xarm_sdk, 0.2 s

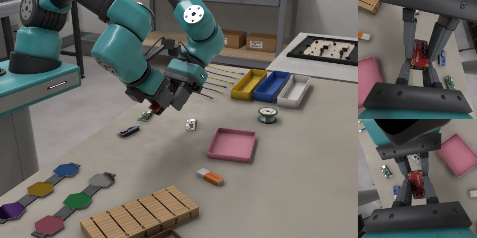R 727 -34 121, 8 66 -75, 99 -13 0, 29. L 732 4 99, -9 -70 -71, -99 14 -1, 29. Camera 1311 -791 507, -52 74 -42, 82 57 0
right.set_servo_cartesian([727.0, -34.0, 121.1, 179.9, -41.5, 82.8])
right.set_gripper_position(261)
left.set_servo_cartesian([732.0, 3.5, 99.4, -178.9, -44.9, -98.7])
left.set_gripper_position(264)

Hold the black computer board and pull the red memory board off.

right.set_servo_cartesian([726.7, -39.1, 127.4, 179.2, -44.9, 83.3])
right.set_gripper_position(0)
left.set_servo_cartesian([731.8, 5.7, 95.6, -179.5, -44.4, -98.3])
left.set_gripper_position(10)
